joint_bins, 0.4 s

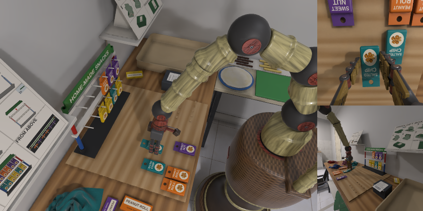R joints -11 18 38 96 0 22 10, 553 98 861, 8 2 -100, 0 100 1, 46. Torso joints 259. Base. Camera 401 652 1832, 16 -63 -76, -96 -28 2

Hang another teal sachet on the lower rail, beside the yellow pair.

134 114 149 133 126 38 123 86 128 128 128 128
